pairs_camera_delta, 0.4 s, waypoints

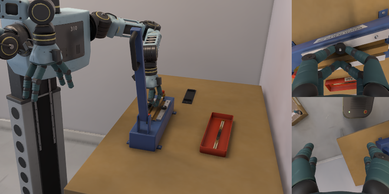R -279 -24 914, -3 92 38, 57 -30 77, 112, tips 19 -66 131, 19 66 131, -19 66 131, -19 -66 131. L 28 30 1352, 7 94 32, 55 -31 78, 18, tips 18 17 130, 19 -17 131, -19 -6 126, -19 5 126. Base. Camera 640, 3 -92 -38

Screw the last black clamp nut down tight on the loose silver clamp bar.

R: position x=-1 y=+0 z=+0 rotation rx=+0.0 ry=+0.0 rz=-0.1 | L: position x=-15 y=+2 z=-7 rotation rx=-1.8 ry=+53.9 rz=+22.5 grip=-15 thumb thumb_x=+1 thumb_y=-19 thumb_z=-8 index index_x=+0 index_y=+29 index_z=-15 middle middle_x=+0 middle_y=+17 middle_z=-10 ring ring_x=+0 ring_y=-17 ring_z=-9 | base forward=+0 left=+0 turn_left=+0.0
